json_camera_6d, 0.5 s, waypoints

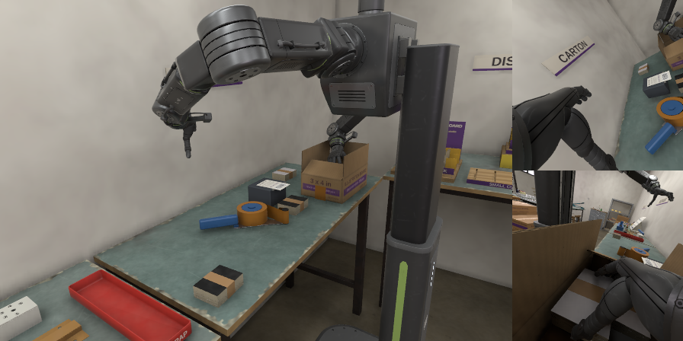R 374 -1 1394, 33 94 -9, -61 15 -78, 81, tips 15 -13 102, 22 82 106, 1 95 104, -13 95 99, -24 85 88. L -183 -74 927, 2 79 61, 7 61 -79, 81, tips 12 29 91, 18 -107 92, 3 -108 94, -11 -108 90, -25 -103 72. Base. Camera 531, -4 -95 -30
{"right": {"position": [0.374, -0.001, 1.394], "rotation": [0.715, -0.312, -0.625, -0.614, 0.146, -0.775], "gripper": 0.081, "thumb": [0.015, -0.013, 0.102], "index": [0.022, 0.082, 0.106], "middle": [0.001, 0.095, 0.104], "ring": [-0.013, 0.095, 0.099], "little": [-0.024, 0.085, 0.088]}, "left": {"position": [-0.183, -0.074, 0.927], "rotation": [0.997, -0.058, 0.047, 0.073, 0.610, -0.789], "gripper": 0.081, "thumb": [0.012, 0.029, 0.091], "index": [0.018, -0.107, 0.092], "middle": [0.003, -0.108, 0.094], "ring": [-0.011, -0.108, 0.090], "little": [-0.025, -0.103, 0.072]}, "base": [0.000, 0.000, 0.000]}

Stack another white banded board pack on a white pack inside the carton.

{"right": {"position": [0.349, 0.025, 1.365], "rotation": [0.714, -0.312, -0.627, -0.618, 0.140, -0.774], "gripper": 0.075, "thumb": [0.011, -0.003, 0.104], "index": [0.021, 0.083, 0.106], "middle": [0.003, 0.080, 0.106], "ring": [-0.013, 0.089, 0.101], "little": [-0.024, 0.085, 0.088]}, "left": {"position": [-0.184, -0.074, 0.927], "rotation": [0.997, -0.062, 0.041, 0.070, 0.603, -0.795], "gripper": 0.081, "thumb": [0.012, 0.028, 0.091], "index": [0.018, -0.107, 0.092], "middle": [0.003, -0.108, 0.093], "ring": [-0.011, -0.108, 0.090], "little": [-0.025, -0.104, 0.072]}, "base": [0.000, 0.000, 0.001]}
